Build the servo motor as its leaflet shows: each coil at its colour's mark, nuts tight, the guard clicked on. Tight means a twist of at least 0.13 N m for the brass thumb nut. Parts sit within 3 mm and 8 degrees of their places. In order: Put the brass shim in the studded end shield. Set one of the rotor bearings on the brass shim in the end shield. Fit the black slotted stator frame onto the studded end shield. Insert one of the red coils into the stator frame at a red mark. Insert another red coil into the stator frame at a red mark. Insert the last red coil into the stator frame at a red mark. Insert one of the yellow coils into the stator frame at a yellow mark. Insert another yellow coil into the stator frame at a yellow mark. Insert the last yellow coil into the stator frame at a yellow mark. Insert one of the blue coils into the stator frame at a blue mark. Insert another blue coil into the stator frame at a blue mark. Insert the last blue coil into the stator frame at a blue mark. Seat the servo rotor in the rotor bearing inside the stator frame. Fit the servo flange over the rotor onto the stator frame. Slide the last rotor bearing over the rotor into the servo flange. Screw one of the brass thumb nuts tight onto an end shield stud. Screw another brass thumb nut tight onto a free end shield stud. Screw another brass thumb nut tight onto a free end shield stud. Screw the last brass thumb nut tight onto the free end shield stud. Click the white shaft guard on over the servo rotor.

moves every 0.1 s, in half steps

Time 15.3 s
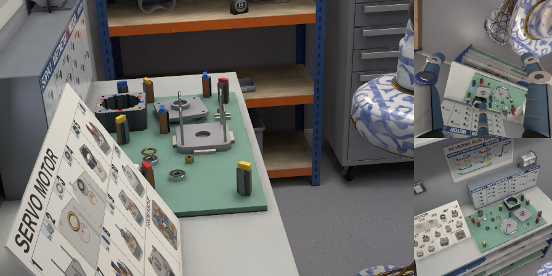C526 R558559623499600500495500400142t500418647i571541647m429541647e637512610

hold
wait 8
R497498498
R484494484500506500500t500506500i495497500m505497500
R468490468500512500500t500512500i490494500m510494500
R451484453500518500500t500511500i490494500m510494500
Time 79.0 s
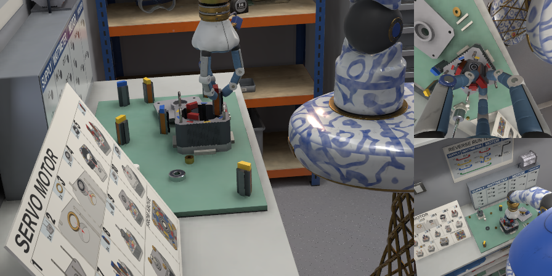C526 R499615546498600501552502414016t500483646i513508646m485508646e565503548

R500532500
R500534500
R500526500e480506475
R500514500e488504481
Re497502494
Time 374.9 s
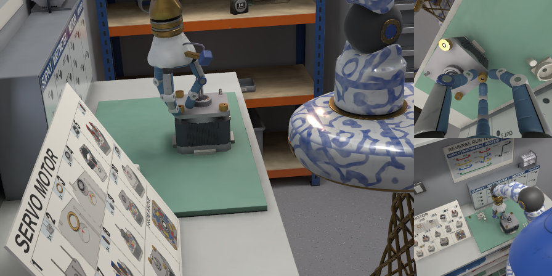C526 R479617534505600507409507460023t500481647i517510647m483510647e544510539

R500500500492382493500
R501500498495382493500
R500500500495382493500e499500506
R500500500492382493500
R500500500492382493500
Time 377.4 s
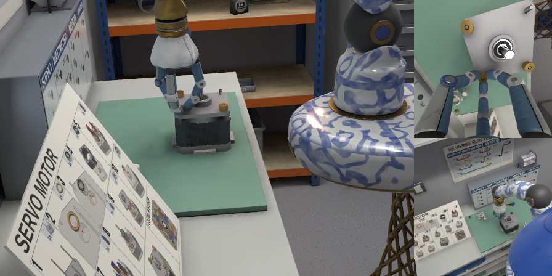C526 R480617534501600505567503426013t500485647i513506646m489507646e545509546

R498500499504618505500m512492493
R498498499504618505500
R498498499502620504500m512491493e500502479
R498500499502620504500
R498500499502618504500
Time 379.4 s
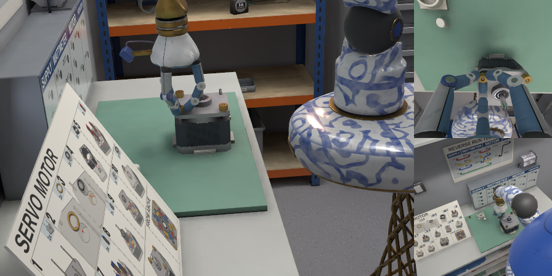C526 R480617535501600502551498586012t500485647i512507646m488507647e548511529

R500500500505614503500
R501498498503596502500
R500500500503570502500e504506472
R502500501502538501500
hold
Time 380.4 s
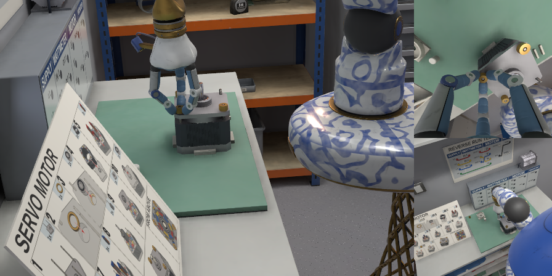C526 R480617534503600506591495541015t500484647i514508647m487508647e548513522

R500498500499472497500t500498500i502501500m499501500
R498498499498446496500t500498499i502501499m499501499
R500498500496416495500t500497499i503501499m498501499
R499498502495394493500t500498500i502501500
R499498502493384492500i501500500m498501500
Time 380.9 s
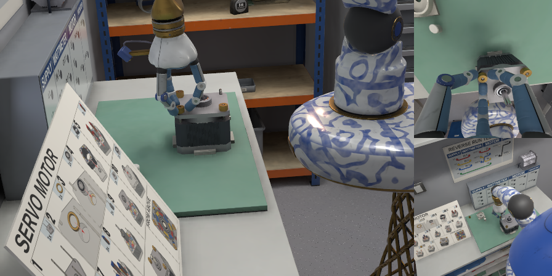C526 R480617535504600506552493585021t500481646i516509646m485509646e546512526

R500498500492382493500m498501500
R500500500492382493500i500500501
R500500500494382494500
R498500499494382494500
R500500500493382492500
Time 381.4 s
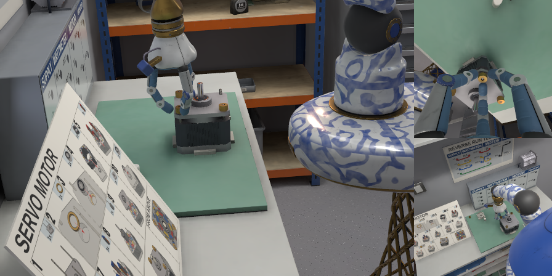C526 R479617534504600506439498579023t500481647i517509647m483510646e545511533

R500500500493382492500
R500500500492382493500
R500498500494382494500
R500498500495382493500
R500500500493382492500
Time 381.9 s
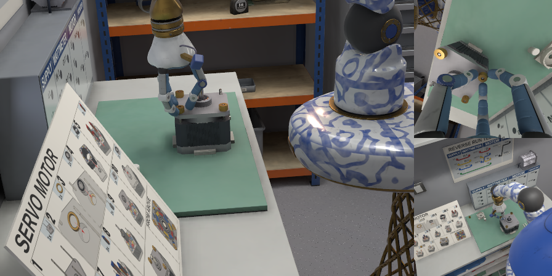C526 R479617534505600507402506481023t500481647i517509647m483510646e544510538

R499500497493382492500
R500500500494382494500
R500500500494384494500
R500500500493382492500e500500507
R500498500493382492500
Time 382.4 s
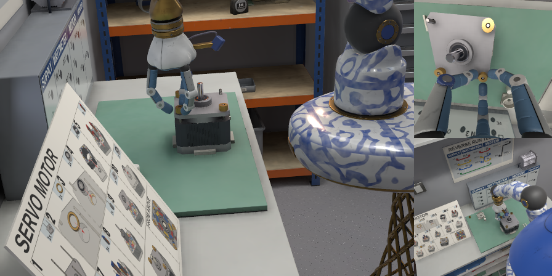C526 R479617534504600507463508408023t500481647i517509647m483510646e544510542

R501498498494382494500
R502500501494382494500
R502500501495382493500
R502500501495382493500
R502500501492382493500
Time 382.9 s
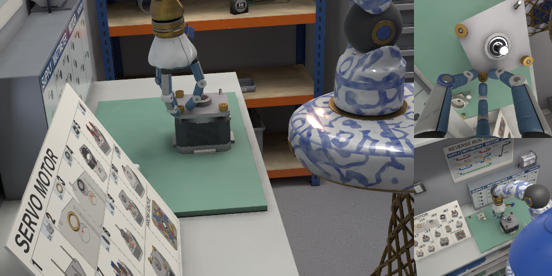C526 R479617534504600507566503425023t500481647i517509647m483510646e543510545

R502500501492386493500
R500500500496404495500
R500502500498430496500
R500502500498462496500
hold
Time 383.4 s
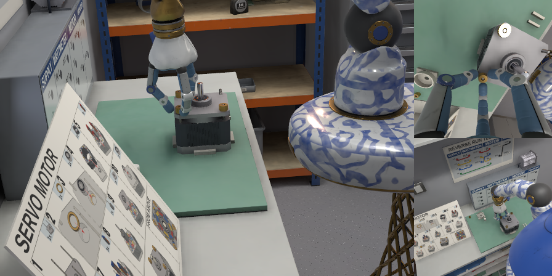C526 R480617534504600506600497491023t500481647i517509647m483510646e543510548

R500500500500498500500
hold
Rt500503500i497498500m502499500
R500500500498504503500t500505500i495497500m504498500
R503500499497508505500t500505500i495497500
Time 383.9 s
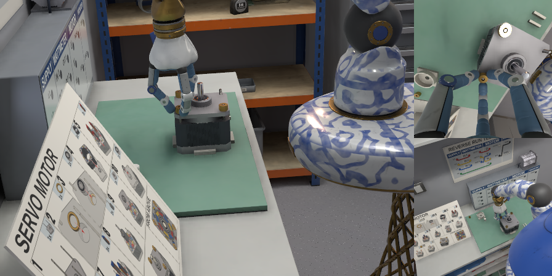C526 R480618534503600505599498490017t500484647i514508647m485509646e543510548

R504500500496510507500t500505500i494497499m504498500
R503500499497512505500t500500499i499500499m504498500
R501500498500530504500t500500499m504498500
R501500498501552503500t500505498i494498498m502498499
R500500500502582501500t500510497i488494495m506496496
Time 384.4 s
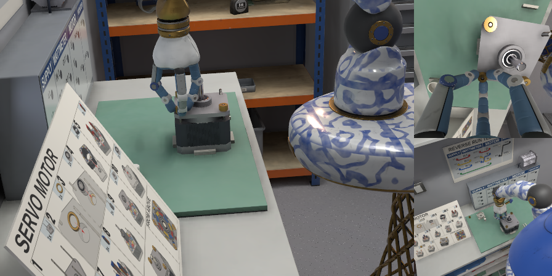C526 R480618534500600504592502460014t500483647i513507647m489507647e545509548

R498500499503606502500t500514494i483491491m510493493
R498500499502616504500t500514493i484490490m512492492
R499500497502618504500
R498498499502618504500t500513494i486489491m511493493
R498498499504620505500
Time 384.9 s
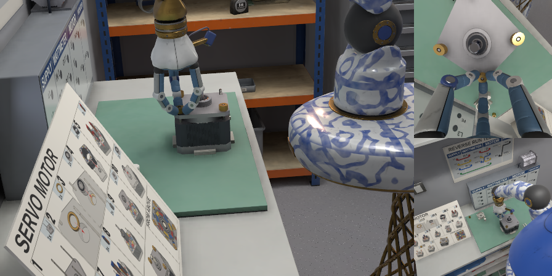C526 R479618534501600505519505402012t500484647i512507647m489507646e545509545

R498500499504620505500
R498500499502618504500e498502480
R499498502502618504500
R499498502502618504500
R499500502502618504500
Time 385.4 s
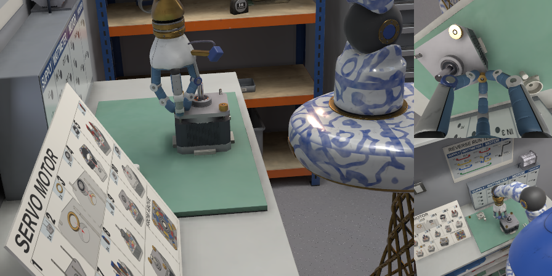C526 R479618534503600504414505449012t500484647i512507647m489507646e544510540

R499500502502618504500
R499498502502618504500
R499498502502618504500i487489492m510493494
R502500501502618504500
R502500501504618505500
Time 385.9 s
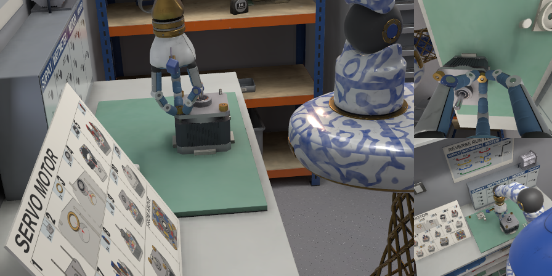C526 R479618535503600502415501553012t500484647i512506647m489507646e545510537

R502498501505618503500e506502478
R502498501503620502500
R502500501502620504500
R502500501504618505500
R503500499504618505500m512492493
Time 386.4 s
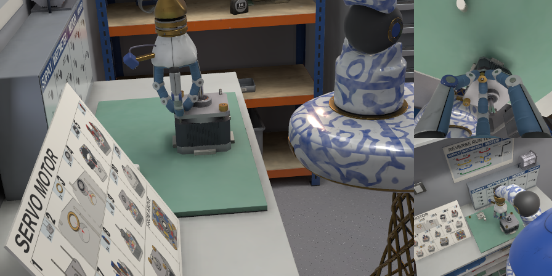C526 R480618535501600502509498600012t500485647i513505647m488507646e547510532

R503500499502618504500
R503498499502618504500
R501500498503614502500e506508466
R501500498503594502500
R501498498503568502500
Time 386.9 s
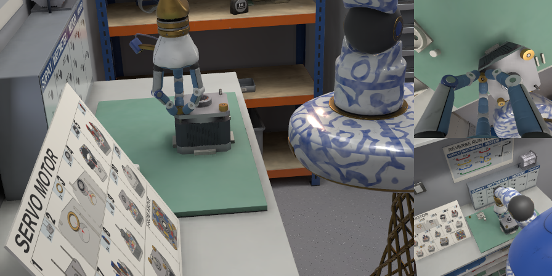C526 R480618534500600503588499548012t500485647i513505647m489507646e549512526

R500498500502538501500
Ri485491491m510491493
Rt500510496i489494494m506493496
hold
hold
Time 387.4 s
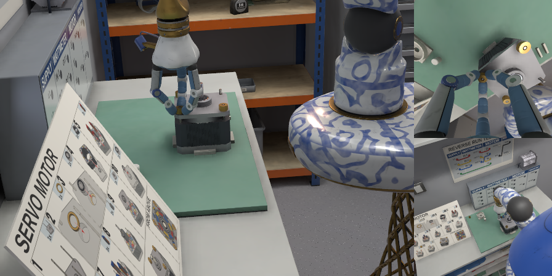C526 R480618535500600503593499538013t500485647i513506647m488507646e549512524

Rt500510495
R500500500501498498500t500505498i495496497m504497498
R500500500506492494500t500499500i500499500m501500500
R498500499506492494500i501500500m499500500
R500500500502496497500t500499500i502501500m499501500
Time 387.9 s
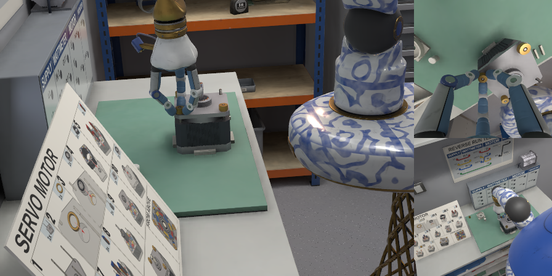C526 R480618534502600506591495541015t500483648i514507648m487507647e548513523

R500498500499486497500t500498500m498501500
R498496499499464497500t500497500i502501500m497501500
R497496501498436496500t500496499i503502499m496502499
R499498502496408495500t500498499m498502500
R500498500495392493500
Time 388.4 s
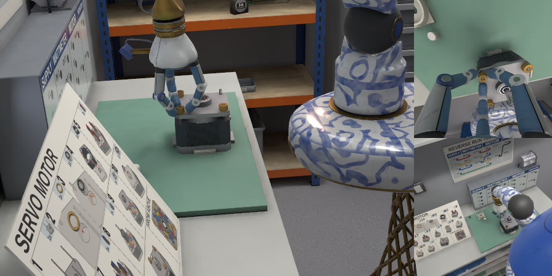C526 R480617534503600506555493583023t500479647i517509647m484509646e547512526

R500498500495388493500t500501500
R499500502494388494500i500501500
R499500502492386493500
R500500500493386492500
R498500499495386493500
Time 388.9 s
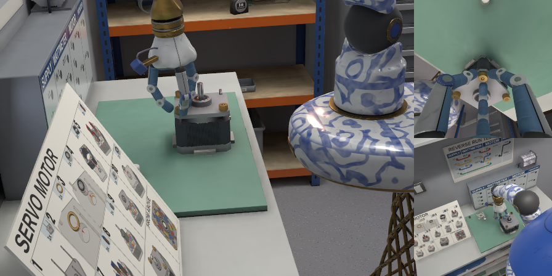C526 R479617534504600506463496593023t500480647i517510647m483510647e545511533

R500500500494386494500
R500498500494386494500
R500498500492386493500
R500500500493386492500
R500500500495388493500
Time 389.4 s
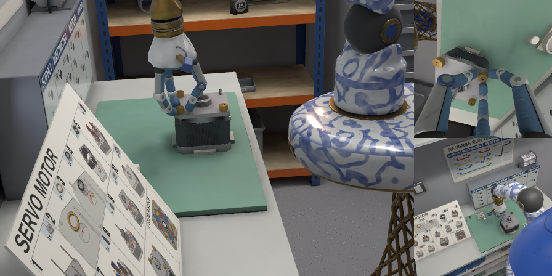C526 R479617534505600506400505503023t500480647i517510647m484510647e544510538

R501500498494388494500
R501500498494386494500
R500500500495386493500
R500500500495386493500
R500500500495386493500
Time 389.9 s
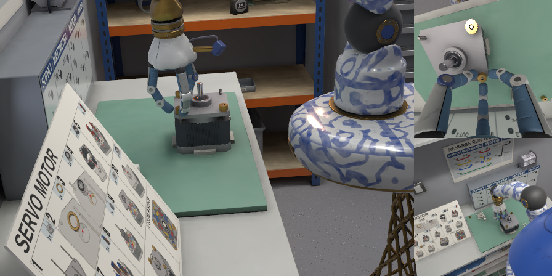C526 R479617534504600507441508420023t500480647i517510647m484510647e544510542

R502498501494386494500
R500498500494386494500
R500500500495386493500e500500507
R500500500495388493500
R502500501494386494500
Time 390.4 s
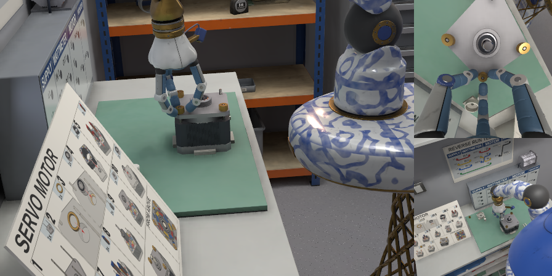C526 R479617534504600507550504414023t500480647i517510647m484510647e543510545

R502498501494386494500
R500500500494400494500
R500504500496422495500
R500504500498450496500
R500500500498478499500
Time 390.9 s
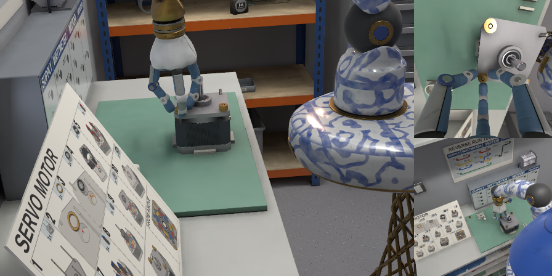C526 R480618534504600506595498468023t500480647i517510647m484510647e543510548

R500500500500494500500
hold
hold
R500500500499504502500t500506500i496497500m504497500
R502500501498508503500
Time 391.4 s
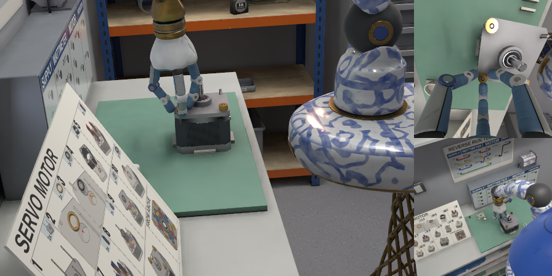C526 R480618534503600506595499468022t500481647i517510647m484510647e543510548

R503500499497510505500t500506500i496497500m505497500
R503500499497514505500t500501499i495498500m505497500
R503500499500534504500i499500500m503498500
R501498498502562504500t500507497i494497497m505497497
R498500499503590502500t500512495i490495494m510494493
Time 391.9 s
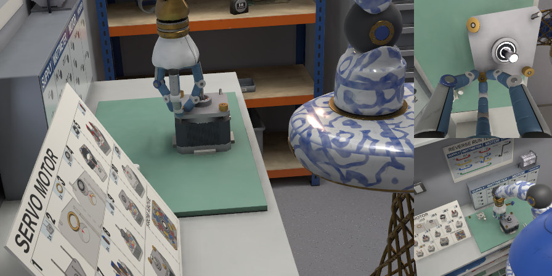C526 R480618534500600505577503436014t500484647i513507647m489507647e545509547

R498500499502608504500t500515493i486492491m513492491
R498498499502616504500m512491492
R498498499502618504500t500513494m511491493
R498498499502618504500i487493493
R498498499504618505500
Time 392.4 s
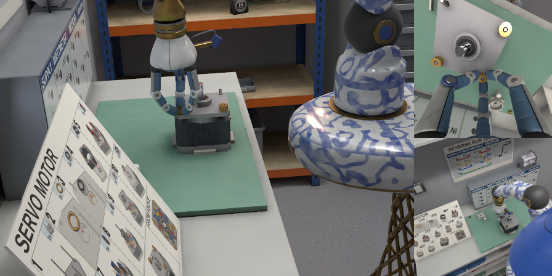C526 R479618534502600505480505402012t500485647i513507646m489507646e544509544

R498498499505620503500
R497498501502616504500e500502479
R499498502502600504500
R500498500502578504500
R498498499502544501500
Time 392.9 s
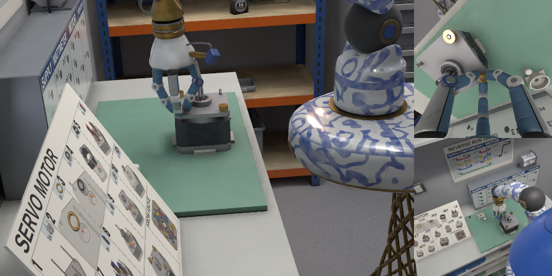C526 R479618534503600505413505451012t500485647i512507646m489507646e544510540

hold
hold
hold
R500498500500504500500t500519490i482489488m517487488
R500498500500508500500t500521489i480488486m519486486
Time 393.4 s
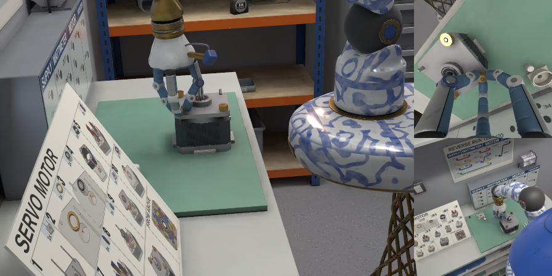C526 R479618534504600505409506459012t500485647i512506646m489507646e544510539

R498498499500508500500
R497498501499512502500i480488486m519486486
R497498501499530502500
R499498502501550503500
R499498502503578502500
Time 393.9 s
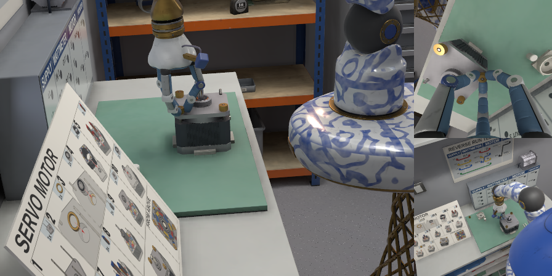C526 R479618534504600503401504488011t500485647i512506646m489506646e544510539

R499498502502598504500
R499500502502590504500
R499500502501570503500
R501500503502564501500
R501500503503568502500
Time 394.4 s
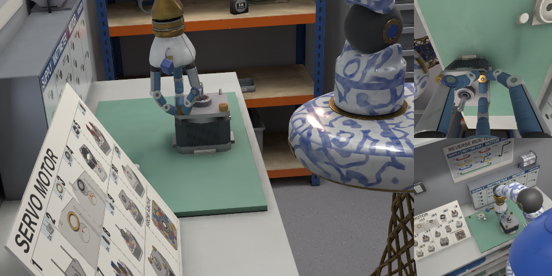C526 R479618535504600502415503553011t500485647i512506646m489506646e545510537

R501500503502570504500
R501500503502564504500i480487487m518485486
R501500503502540501500
R499500502502516501500
R499500502
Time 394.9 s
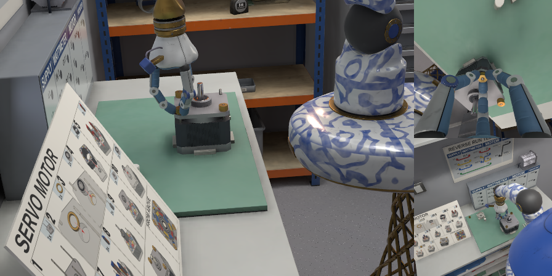C526 R480618535503600501446501584011t500485647i513505646m490506646e545510535

hold
R499500502500502500500
R501500503502522501500
R502500501502540501500i479488486m517484486
R502500501502532501500
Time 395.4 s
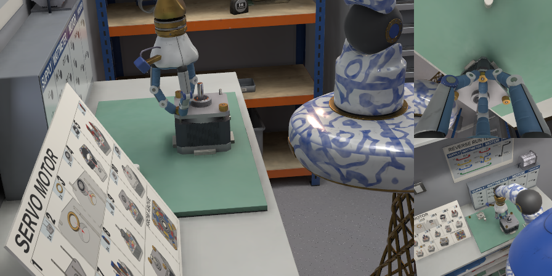C526 R480618535502600501463500593011t500485647i513505646m490506646e546510535

hold
hold
hold
R500500500500524500500
R502500501502544501500
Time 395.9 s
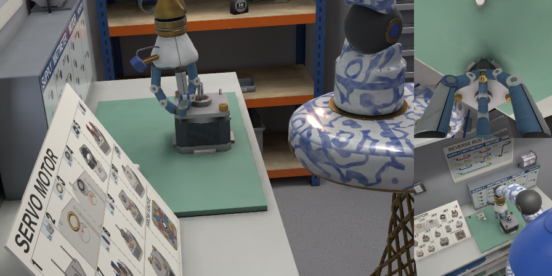C526 R480618535502600501476500597011t500485647i513505646m490506646e546510535

R502500501502532501500t501521488i478490486
hold
R499498502500502500500
hold
R500500500500504500500
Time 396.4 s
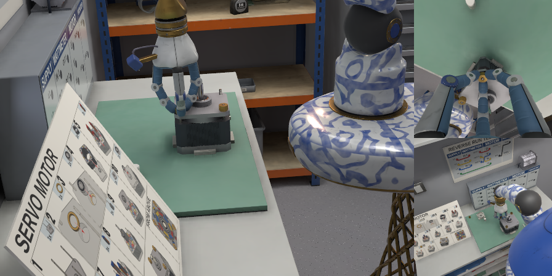C526 R480618535502600501485499599011t500485647i513505646m490506646e546510534

R502500501502524501500
R502498501502540501500t501521489m516483487
R502498501500530500500
R502500501500512500500
hold
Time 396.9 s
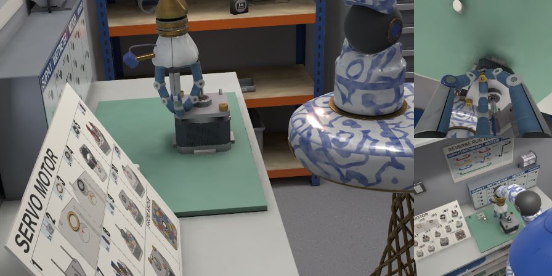C526 R480618535501600501506499600012t500485647i514504646m490506646e547510533

Rt501521488i476492486m515483487
R499500502500504500500
R500500500502524501500
R502500501502542501500e504502486
R502500501502532501500
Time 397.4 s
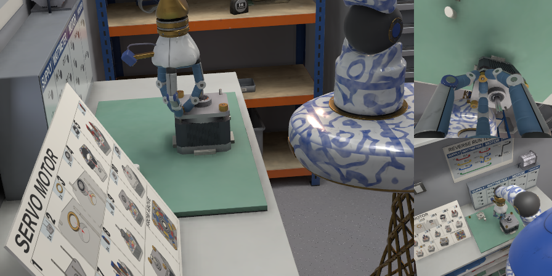C526 R480618535501600501524499597012t500485647i514505646m490507646e547510532

Rt501521488m514482487
hold
hold
R500498500500496500500t501511495i487496494m508492495
R500498500500490500500t500499500i499500500m501500500
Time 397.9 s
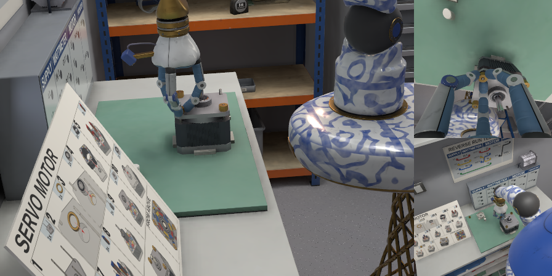C526 R480618535501600501524499597012t500485647i514505646m490507646e548510531

Ri501500500m499500500
Rt500498500i501500500m498500500
Rt500499499i501501499m498500499
R500498500t500498499i502501499m498501499
R500482500t500492500i507506500m491504500
R500466500500498500500t500491500i508507501m490505501
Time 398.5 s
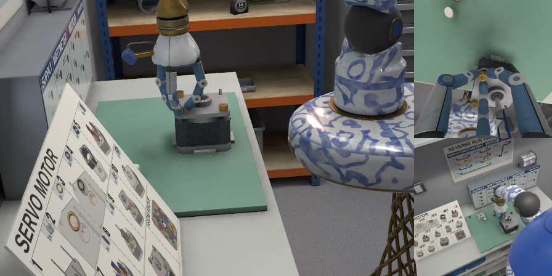C526 R480616535500600502522498598021t500480647i518507646m486509646e548510532

R495466493498488499500t500494500i505506501
R485476482498476499500
R470488464498456499500
R461494452497436501500m499500500
R457496447497422501500
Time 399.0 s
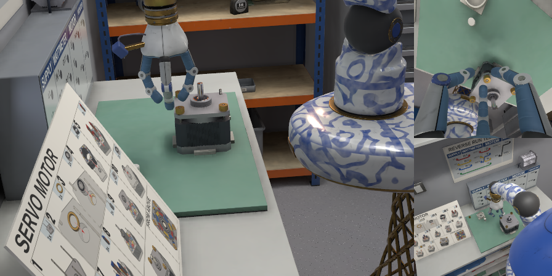C526 R474611528501600501490500599036t500474647i523513647m478513647e546511531

R458498448497414501500
R461500452496412502500
R465500457496414502500
R467500458498414503500
R467500458498414503500
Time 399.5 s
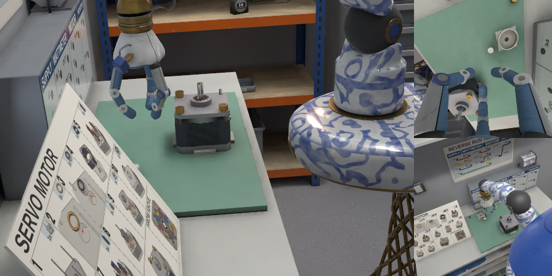C526 R465610516500600500426500568036t500474647i523513647m478513647e538516528

R467500460496412502500
R469500461496412502500
R469498461498414503500
R469500461498414503500
R467500460498412503500
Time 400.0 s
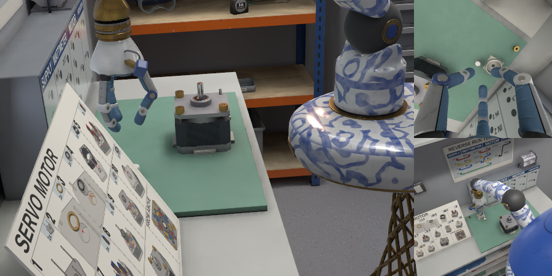C526 R456610505499600499400499493036t500474647i523513647m478513647e530521528

R467500460498412503500
R468500459498414503500
R467502458497414505500
R465504457499414506500
R463508456500414504500
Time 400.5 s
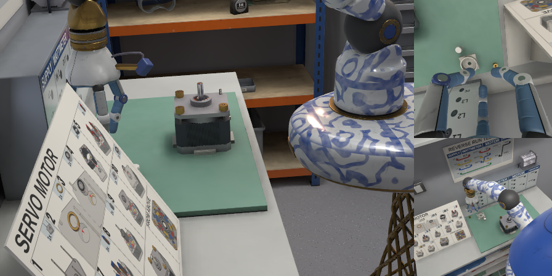C526 R446611493498600497443496418036t500474647i523513647m478513647e520529527

R463520453500414504500
R465532457499416506500
R474544469499428506500
R486552480500444504500
R493562492499466502500
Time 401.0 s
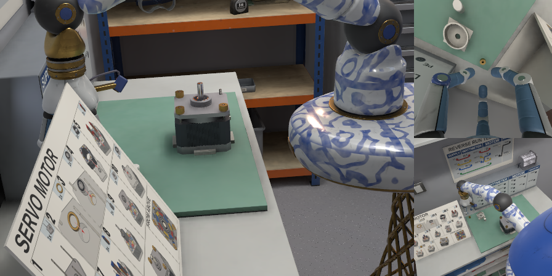C526 R439619483497600496505496400036t500474647i523513647m478513647e511542524

R498566496
R500564500e493516492
R502554501
R502532501
hold
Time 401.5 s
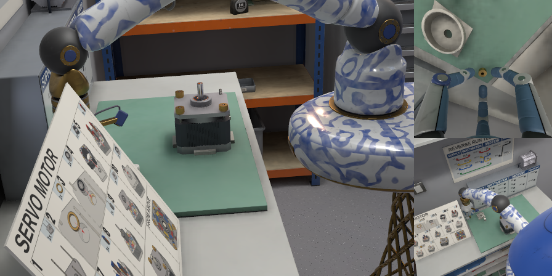C526 R438635483497600496515496401036t500474647i523513647m478513647e508547522

hold
hold
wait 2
R500508500t500506500i495498500m505497500
R502518501
R502518501i495497500
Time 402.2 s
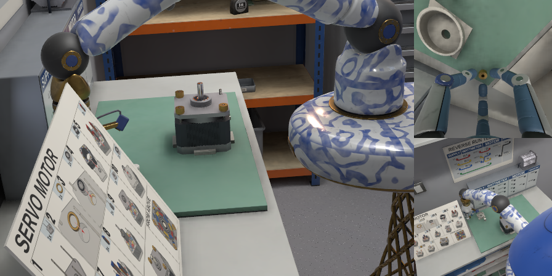C526 R438637483497600495515496401027t500479647i519511647m481511647e508548522

R502514501t500506500i495497500m505497500
Rt500505500i495497500m505497500
Rt500505500i495497500m505497500
R500500500t500506500i495497500m505497500
Rt500503500m505497500
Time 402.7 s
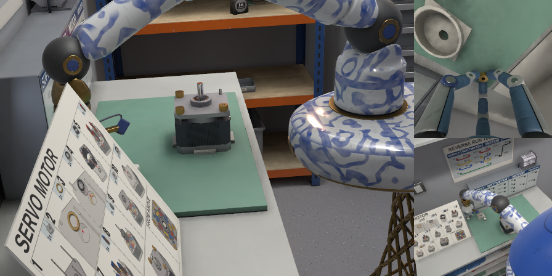C526 R439639483497600495515496401015t500485648i514508648m487508648e508548522

Rt500503498i495497497m504498497
Rt500506496i491495494m508495495
Rt500508495i489494493m510494493
hold
R500496500
